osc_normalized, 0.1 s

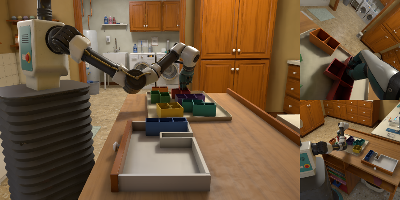R 566 -402 42, 0 0 -100, 68 73 0, 0, tips 14 40 123, 21 51 125, 2 51 124, -10 40 62, -21 38 54. Base. Camera -465 -1166 314, 69 68 -25, 70 -71 -1

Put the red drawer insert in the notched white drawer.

[0.000, 0.000, 0.000, 0.000, 0.000, 0.000, 1.00, 0.000, 0.000, 0.000, 0.000, 0.000, 0.000, 0.000, 0.000, 0.000, 0.000, 0.000, 0.000, 0.000, 0.000, 0.000, 0.000, 0.000, 0.000]
